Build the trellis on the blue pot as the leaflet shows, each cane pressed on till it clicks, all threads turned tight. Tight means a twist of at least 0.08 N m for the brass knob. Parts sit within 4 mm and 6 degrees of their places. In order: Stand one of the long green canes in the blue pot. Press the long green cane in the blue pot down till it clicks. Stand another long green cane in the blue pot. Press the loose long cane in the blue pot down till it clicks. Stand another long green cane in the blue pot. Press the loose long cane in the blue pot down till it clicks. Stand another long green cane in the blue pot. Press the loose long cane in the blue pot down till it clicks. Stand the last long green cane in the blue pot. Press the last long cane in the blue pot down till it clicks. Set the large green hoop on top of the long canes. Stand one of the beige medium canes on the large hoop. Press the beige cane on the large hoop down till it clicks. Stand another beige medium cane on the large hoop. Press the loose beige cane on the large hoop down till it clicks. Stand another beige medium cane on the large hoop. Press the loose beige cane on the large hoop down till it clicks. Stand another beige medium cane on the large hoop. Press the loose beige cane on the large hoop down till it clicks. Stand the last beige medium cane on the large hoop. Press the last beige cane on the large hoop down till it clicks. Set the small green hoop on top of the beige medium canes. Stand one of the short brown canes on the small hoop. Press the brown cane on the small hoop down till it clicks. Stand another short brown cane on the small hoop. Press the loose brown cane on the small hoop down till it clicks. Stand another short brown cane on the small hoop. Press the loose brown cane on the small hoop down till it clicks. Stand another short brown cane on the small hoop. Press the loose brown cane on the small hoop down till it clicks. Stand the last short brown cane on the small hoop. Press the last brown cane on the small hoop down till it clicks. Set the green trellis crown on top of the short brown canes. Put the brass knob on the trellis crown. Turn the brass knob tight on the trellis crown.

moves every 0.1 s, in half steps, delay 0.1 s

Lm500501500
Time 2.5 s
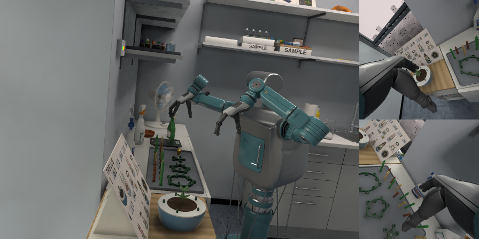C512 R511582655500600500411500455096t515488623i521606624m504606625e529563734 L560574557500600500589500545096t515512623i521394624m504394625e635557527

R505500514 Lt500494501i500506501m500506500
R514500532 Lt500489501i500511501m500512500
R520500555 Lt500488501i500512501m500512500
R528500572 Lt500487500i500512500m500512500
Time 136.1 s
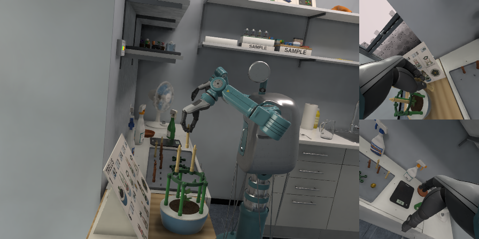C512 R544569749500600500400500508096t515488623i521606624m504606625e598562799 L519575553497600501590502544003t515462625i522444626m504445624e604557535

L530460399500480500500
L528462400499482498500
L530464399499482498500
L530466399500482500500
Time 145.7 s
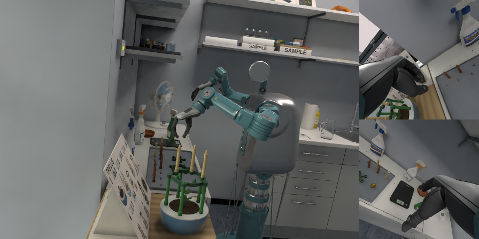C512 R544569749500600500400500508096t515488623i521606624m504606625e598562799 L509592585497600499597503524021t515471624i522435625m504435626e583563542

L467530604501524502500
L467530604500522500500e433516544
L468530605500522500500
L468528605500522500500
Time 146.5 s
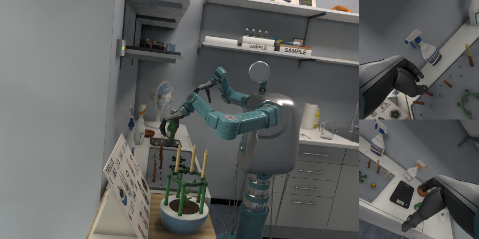C512 R544569749500600500400500508096t515488623i521606624m504606625e598562799 L496603627496600500600504494021t515471624i522435625m504435626e558570563

L468530605500520500500e457510576
L468528605501518502500e462510580
L468528605501516502500
L468528602501514502500
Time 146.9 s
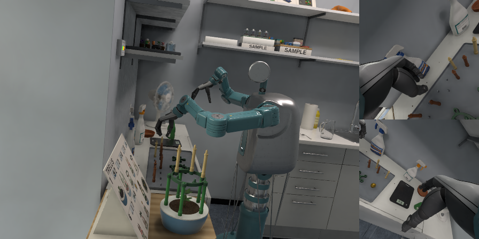C512 R544569749500600500400500508096t515488623i521606624m504606625e598562799 L489609649497600500598503480021t515471624i522435625m504435626e549573579

L469528600501514502500
L471526596501512502500
L475522578501508502500
L481516556501506502500
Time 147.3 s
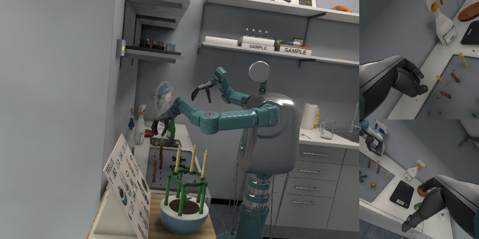C512 R544569749500600500400500508096t515488623i521606624m504606625e598562799 L482615670497600501595503470021t515471624i522435625m504435626e544575599

L490508530
L497504510
hold
hold
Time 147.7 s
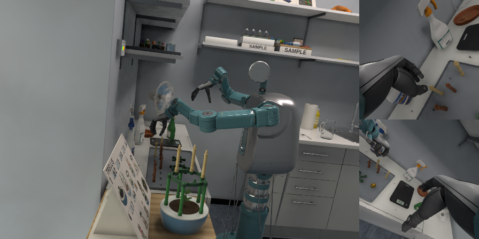C512 R544569749500600500400500508096t515488623i521606624m504606625e598562799 L480617678496600501594504467021t515471624i522435625m504435626e543576607

hold
L499530498500500497500e500508500
L497560500e506520501
L497572500
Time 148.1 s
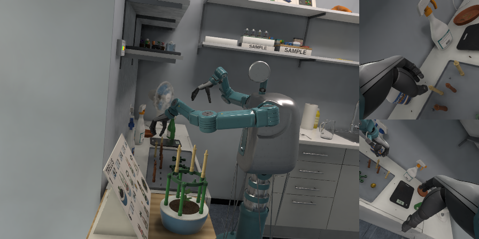C512 R544569749500600500400500508096t515488623i521606624m504606625e598562799 L480622678497600501594503467021t515471624i522435625m504435626e543578607

L499564498
L502548499
L501528502
hold
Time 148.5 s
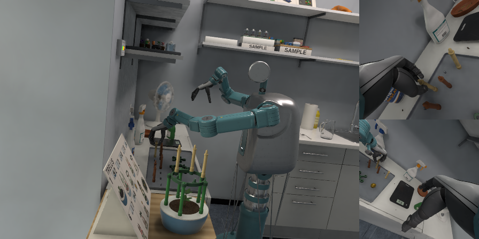C512 R544569749500600500400500508096t515488623i521606624m504606625e598562799 L480633678497600501594503467021t515471624i522435625m504435626e545583608

L500504500
hold
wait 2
Lt499497501i500503500m500505499
hold
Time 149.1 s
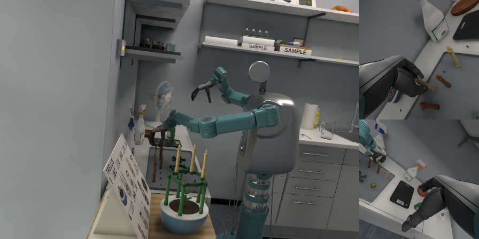C512 R544569749500600500400500508096t515488623i521606624m504606625e598562799 L480634678497600501594503467020t515471625i521436625m504436626e545583608

Lt500496500i500503500m500505499
Lt501494499i500503500m500505499
Lt501493499i500503500m500505499
Li500504500m500505499
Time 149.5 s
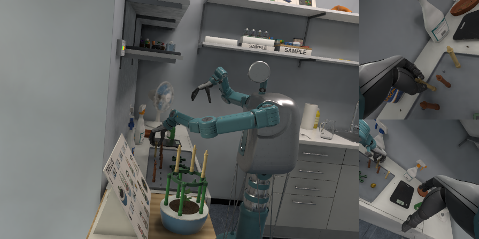C512 R544569749500600500400500508096t515488623i521606624m504606625e598562799 L480634678497600501594503467008t516464624i521440625m504443624e545583608

Lt500496500i500504499m501505498
Lt500495499i500505499m501505498
Lt500493499i500506498m501506498
Lt500491498i499506498m500506497
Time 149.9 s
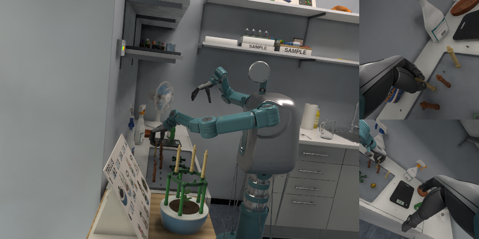C512 R544569749500600500400500508096t515488623i521606624m504606625e598562799 L480634678497600501594503467004t516463625i522442625m505446624e545583608

Lt499490497i499506498m500506497
Lt498491497
Lm500506497
L500484500
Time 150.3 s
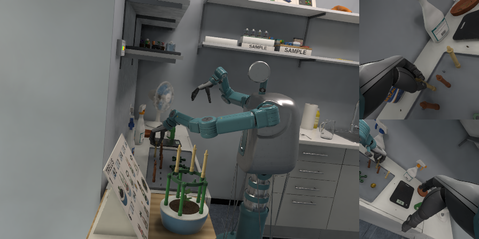C512 R544569749500600500400500508096t515488623i521606624m504606625e598562799 L480634678497600501594503467003t515463625i521443625m504447623e545583608

L500458500
L501432492500498500500
L505412479500496500500
L509410459500494500500e492456456
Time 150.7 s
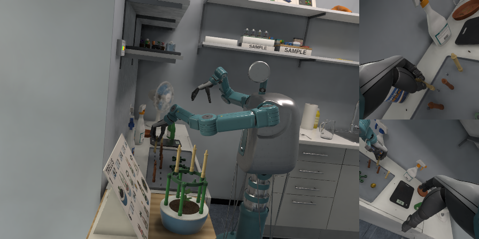C512 R544569749500600500400500508096t515488623i521606624m504606625e598562799 L480622676497600501595503469003t514463625i521444625m504448623e544578605

L514418438500492500500
L520436419500490500500
L523448406500488500500
L524458401500486497500
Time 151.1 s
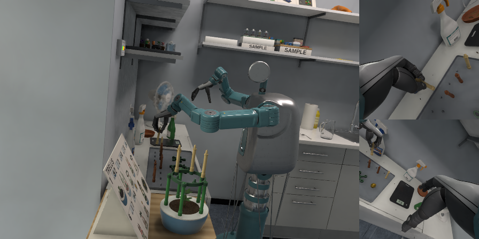C512 R544569749500600500400500508096t515488623i521606624m504606625e598562799 L484607660496600501597504475003t514463625i521444625m504448623e545572590

L524464398500486497500
L524466398499486498500e531480420
L524466398499484498500e535478422
L524466398500482500500e538480427
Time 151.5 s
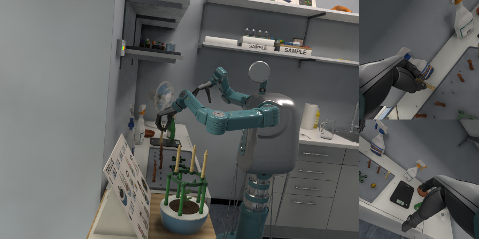C512 R544569749500600500400500508096t515488623i521606624m504606625e598562799 L489599638497600501599504486003t514463625i521444625m504448623e551568573

L526468399499482498500
L524464401500482497500
L523464399502482499500
L524466398500482500500
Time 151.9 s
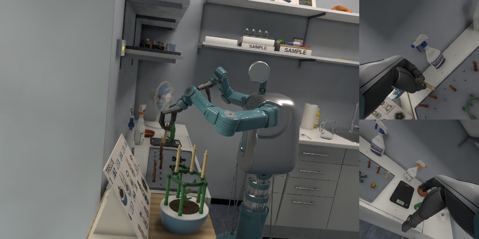C512 R544569749500600500400500508096t515488623i521606624m504606625e598562799 L494593620497600501600503498003t514463625i521444625m504448623e558566562

L524466398499482498500
L523464399499480498500
L524466401500480500500
L526466399500480500500e556478461
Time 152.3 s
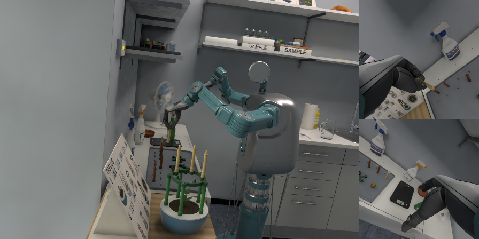C512 R544569749500600500400500508096t515488623i521606624m504606625e598562799 L499585598497600501599503512003t514463625i521444625m504448623e570563550

L524466398499480498500
L524466398500480497500
L523466399502480499500
L523464399500480500500
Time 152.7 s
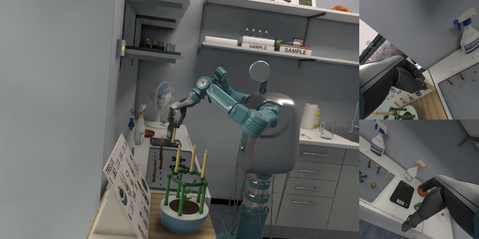C512 R544569749500600500400500508096t515488623i521606624m504606625e598562799 L505577574497600501596502528003t514463625i521444625m504448623e585559541

L526464399500480500500
L526466399499482498500
L524466398500482500500
L523466399500482500500
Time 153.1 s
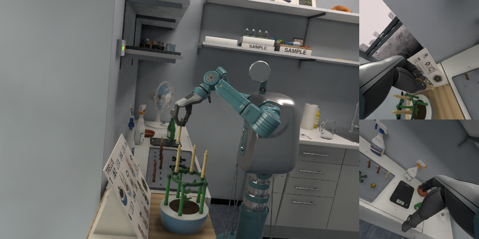C512 R544569749500600500400500508096t515488623i521606624m504606625e598562799 L510570552497600501591502541003t514463625i521444625m504448623e593557538

L526464399500482500500
L526466399497482500500
L523466399497484500500
L523466399500484500500
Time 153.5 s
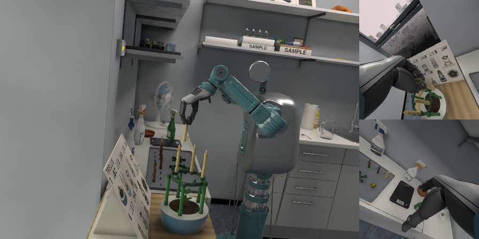C512 R544569749500600500400500508096t515488623i521606624m504606625e598562799 L515563533497600501586502551003t514463625i521444625m504448623e597556537

L524468398500484500500
L526478397500486500500
L526494397497488500500
L522518402497488500500
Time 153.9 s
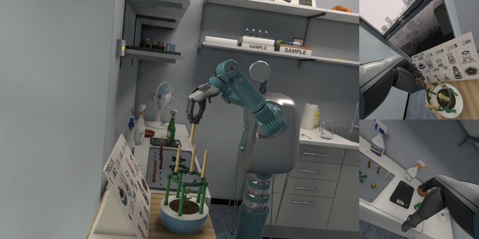C512 R544569749500600500400500508096t515488623i521606624m504606625e598562799 L521558509497600501579501561003t514463625i521444625m504448623e597555537

L521548413497488500500
L515572432500490500500
L511588455
L507584475498498501500
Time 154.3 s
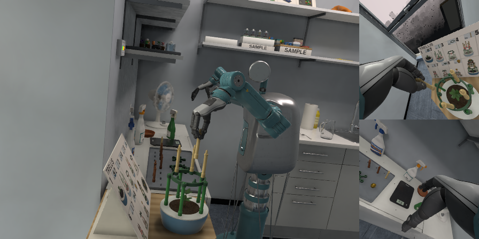C512 R544569749500600500400500508096t515488623i521606624m504606625e598562799 L524569495498600501575501566003t514463625i521444625m504448623e601556536

L503568490e537506493
L502544499e519506496
L498520501
hold
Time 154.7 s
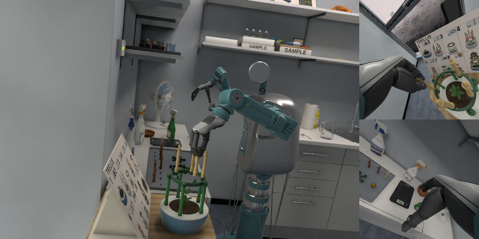C512 R543569749500600500400500508096t515488623i521606624m504606625e598563799 L525582492497600500575502566003t514463625i521444625m504448623e608557534

hold
L500500500
L500502500502500499500
L500506497505500496500
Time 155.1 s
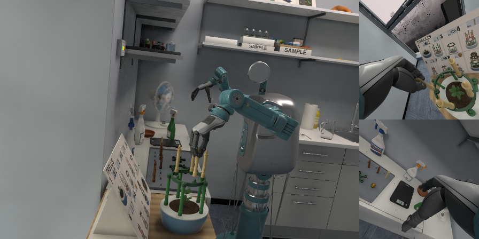C512 R544569749500600500400500508096t515488623i521606624m504606625e598562799 L525582492497600500575502566003t514463625i521444625m504448623e608557534

L500512497508500494500
L500516497506500495500
L500518500
L500518500
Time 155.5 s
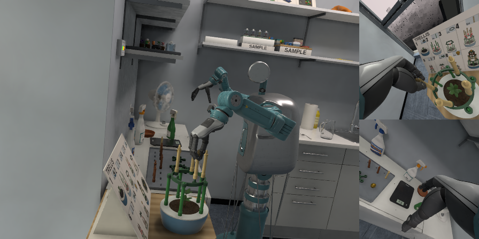C512 R544569749500600500400500508096t515488623i521606624m504606625e598562799 L525585492501600505575496566003t514463625i521444625m504448623e606558535

L500516500
hold
hold
hold
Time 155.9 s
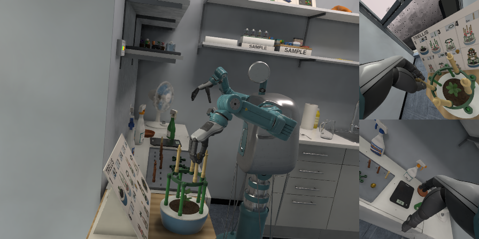C512 R544569749500600500400500508096t515488623i521606624m504606625e598562799 L525587492501600504575497566003t514463625i521444625m504448623e607558535

Lt499499499i500503499m500501499
L500498500t500499500i500501500m500501500
L500496500t500501500i500499500m500499500
L500496500t500501500i500498500m500498500
Lt500502500i500497500m500497500
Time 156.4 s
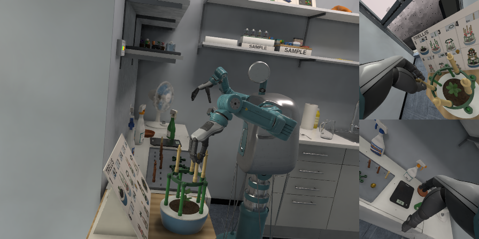C512 R544569749500600500400500508096t515488623i521606624m504606625e598562799 L525587492501600504575497566005t514465625i522443625m503447623e607558535

L500498500t500502500i500497500m500497500
L500496500t501505499i500493500m500493501
L500494500t501504499i500496500
L500488500492500503500t501502499i500499500m500495501
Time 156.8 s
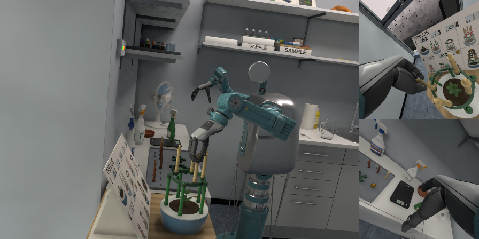C512 R544569749500600500400500508096t515488623i521606624m504606625e598562799 L525586492500600504575497566012t514467625i522439625m503443623e607558535

L501482502488500507500m501498501
L503482500491500504500
L500484500
hold
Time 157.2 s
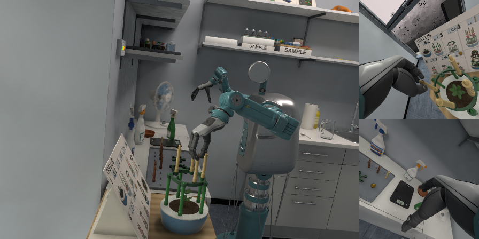C512 R544569749500600500400500508096t515488623i521606624m504606625e598562799 L525582492498600498575503566016t515469624i522438625m504438625e609557534

L500498500
hold
hold
hold
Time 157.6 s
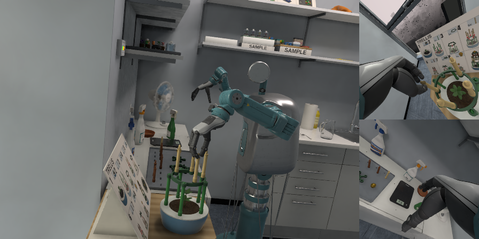C512 R544569749500600500400500508096t515488623i521606624m504606625e598562799 L525582492498600499575503566016t515469624i522438625m504438625e609557534

Lt500496500i500504500m500504500
hold
Lt500496500i499504500m500504500
Lt500496500i499504500m500504500
Lt500496500i500504500m500504500
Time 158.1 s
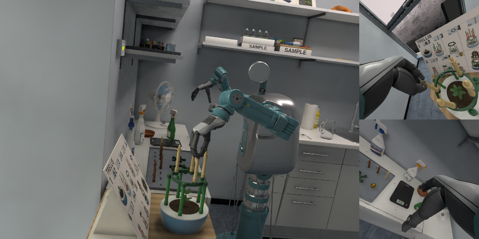C512 R544569749500600500400500508096t515488623i521606624m504606625e598562799 L525582492498600499575503566009t515466624i521442625m504442625e609557534

Lt500496500i500504500m500504500
Lt500496500i500505500m500504500
Lt500501500i500499500m500502500
Lt500496499i500502499m500500499
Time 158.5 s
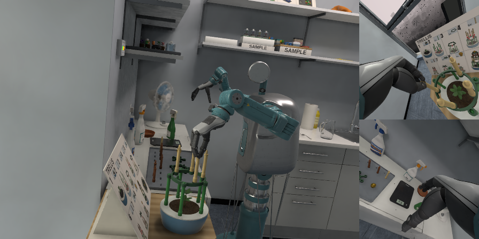C512 R544569749500600500400500508096t515488623i521606624m504606625e598562799 L525582492498600498575503566002t515463625i521446626m504446625e609557534

hold
Lt500494498i500503499m500501499
L500502500t500496499m500502500
L500508500i500504499
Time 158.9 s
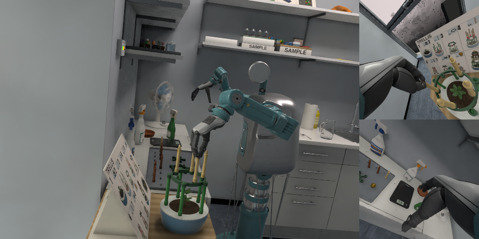C512 R544569749500600500400500508096t515488623i521606624m504606625e598562799 L525582492498600498575503566001t515462624i521445625m504446625e609557534

L500514500t501497499
L499522498
L499528498
L499532498
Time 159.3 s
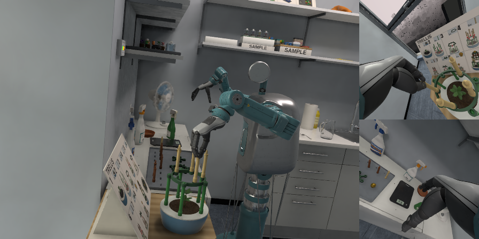C512 R544569749500600500400500508096t515488623i521606624m504606625e598562799 L525582492497600498575504566000t515463624i522447625m504448623e609557534

L498536497
L498536497
L499538498
L499534498
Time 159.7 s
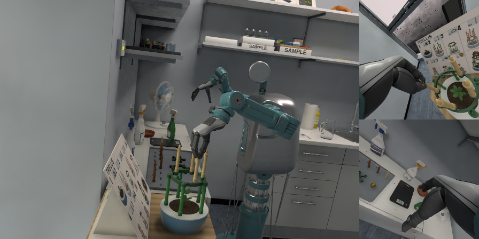C512 R544569750500600500400500508096t515488623i521606624m504606625e598562799 L525583492496600497575505566000t515463624i522448625m504449622e610557534

L499522498
L499514498
L499506498
L500504500
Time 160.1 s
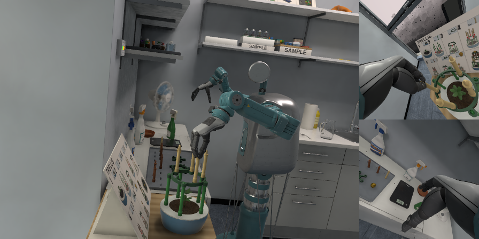C512 R544569749500600500400500508096t515488623i521606624m504606625e598563799 L525583492497600498575504566000t515463624i522447625m504449623e609557534

L500504500500500500500
hold
hold
L500504500t500497499i499501499
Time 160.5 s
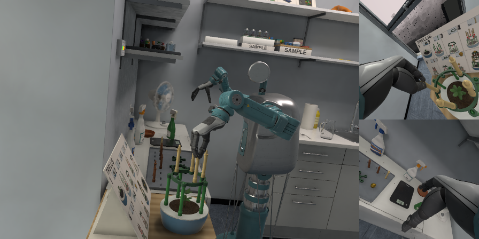C512 R544569749500600500400500508096t515488623i521606624m504606625e598562799 L525582492497600498575504566000t515463624i522447625m504448624e609557534

L500502500t500499500i500501500m500499500
L500500500t500501500i500499500
Lt500501500
L500498500t500502500i500498500m500498500
Lt500503500i500497500m500497500
L500496500t500506500i500493500m500492501
Lt500506500i500491500m500490501
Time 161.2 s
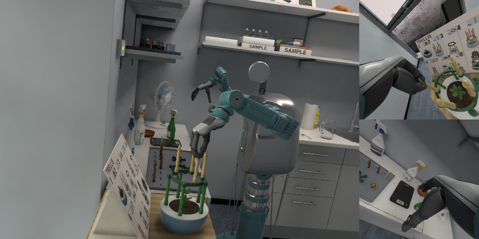C512 R544569749500600500400500508096t515488623i521606624m504606625e598562799 L525582492497600498575503566006t515466624i522444625m504446624e609557534

L499496498m500492501
L500490500m500495501
L498468504
L498448514500502500500
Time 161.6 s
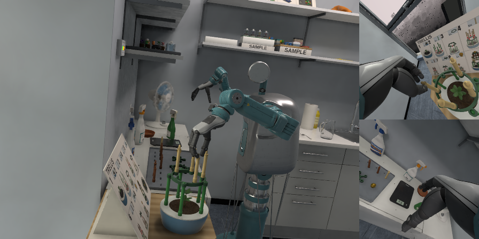C512 R544569749500600500400500508096t515488623i521606624m504606625e598562799 L525580492497600498575503566020t515471624i522436625m504436625e608557534

L491456549500506500500
L484476583500510500500
L480502601499512498500
L479518607502512499500
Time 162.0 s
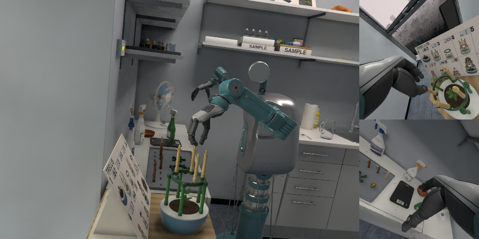C512 R544569749500600500400500508096t515488623i521606624m504606625e598562799 L523573504497600498578504562020t515471624i522435625m504436625e608557535

L478526608502514499500
L479526610502516499500
L479526610500518500500
L479526610501518502500
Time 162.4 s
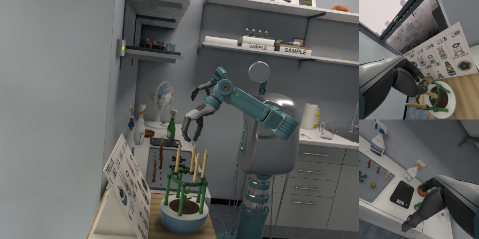C512 R544569749500600500400500508096t515488623i521606624m504606625e598562799 L519577525497600498584503555020t515471624i522435625m504436625e608557534

L478526608503518500500
L479526607502520499500
L478526608502520499500
L478526608500520500500
